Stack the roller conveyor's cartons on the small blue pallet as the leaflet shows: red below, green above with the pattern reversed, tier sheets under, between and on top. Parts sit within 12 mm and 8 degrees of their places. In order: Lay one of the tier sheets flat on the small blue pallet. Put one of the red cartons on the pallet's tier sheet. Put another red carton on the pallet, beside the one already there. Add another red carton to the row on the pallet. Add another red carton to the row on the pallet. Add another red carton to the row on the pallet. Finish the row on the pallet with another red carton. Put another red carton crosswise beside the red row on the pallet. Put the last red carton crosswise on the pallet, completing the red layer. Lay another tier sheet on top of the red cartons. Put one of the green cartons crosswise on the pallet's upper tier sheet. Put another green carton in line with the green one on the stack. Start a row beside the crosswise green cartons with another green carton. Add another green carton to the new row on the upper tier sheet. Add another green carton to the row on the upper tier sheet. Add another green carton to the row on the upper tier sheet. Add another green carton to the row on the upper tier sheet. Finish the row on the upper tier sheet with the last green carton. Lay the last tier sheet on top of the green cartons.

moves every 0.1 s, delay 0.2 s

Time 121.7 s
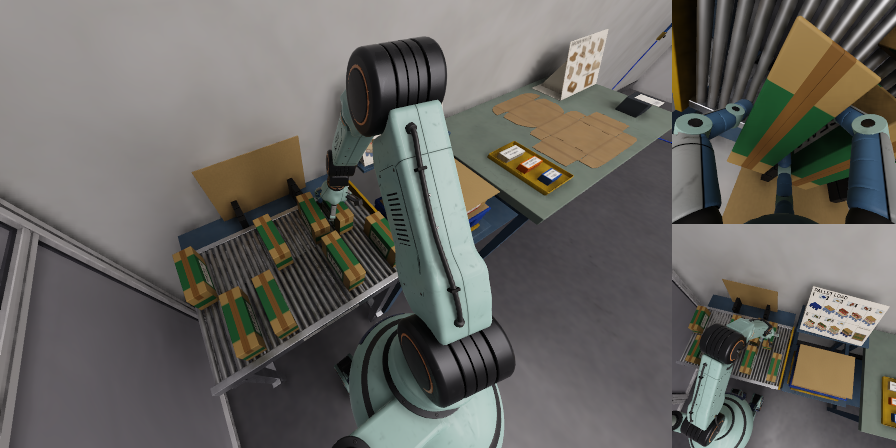C555 R499670390488598519414499449076t500453646i539524646m461524646e521537330 E469555

Rt500530492i480482492m520482492
Rt500531492i487482494m514483494
Rt500528493i488481494m512482494
Ri489480494m511481494
hold
R500496500i490479494m510480494
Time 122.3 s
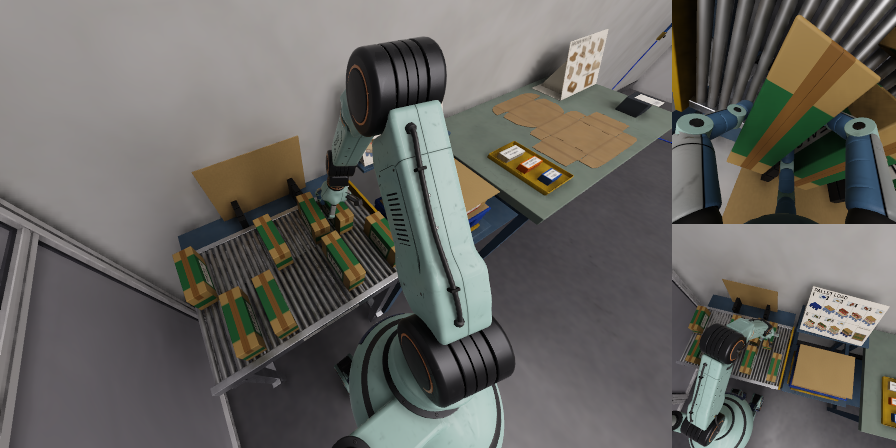C555 R499670390489598519414500449060t500454646i527521645m473521645e521537330 E469555

R500488500
R502473501500501500500i491479494m509480495
R505458501500502500500
R514450503500505500500i492479494m507480494
R527450506500509500500
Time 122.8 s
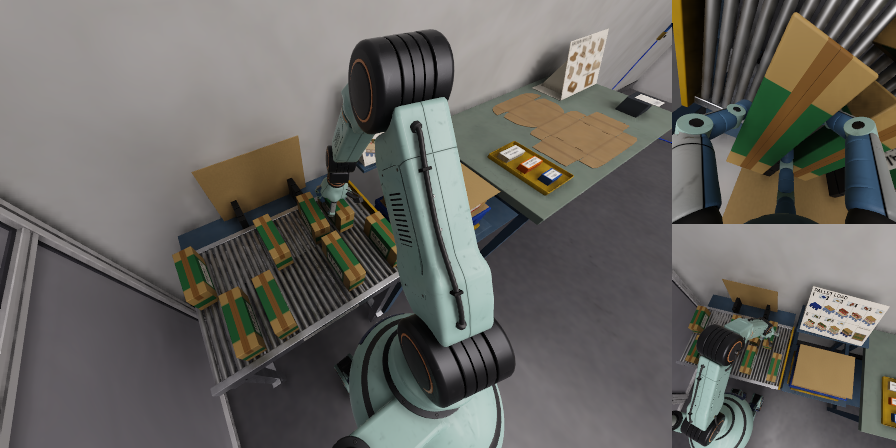C555 R499664390489598519414499450060t500453647i528520645m473520645e522534327 E469555

R541459510500514500500i493479494m506479494
R553473513500519499500m505479495
R559487516500522499500i494479495m504479495
R562495517500522500500
